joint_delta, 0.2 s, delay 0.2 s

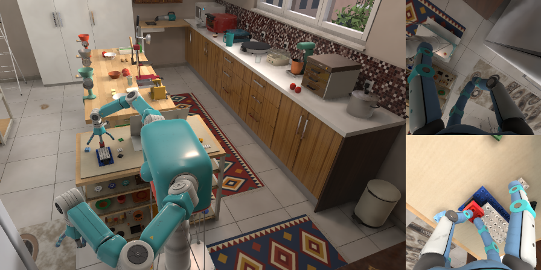R joints 22 92 -48 73 -79 63 71, 338 -692 87, 1 -2 -100, -7 100 -2, 7, tips 0 -10 123, 80 0 120, 0 10 123, -87 0 116. L joints 77 68 -53 111 -81 102 139, 422 275 312, 0 0 -100, 20 98 0, 0, tips 0 5 122, 87 0 116, 0 -5 122, -86 0 116. Torso joints 454. Base. Camera 258 969 1202, -31 -77 -56, -94 35 4

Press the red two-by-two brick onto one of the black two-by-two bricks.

R498485496490493490499493t500506497i500500500m500491496r500500500 Lt500498498i499500500m500503498r500500500 B500500500
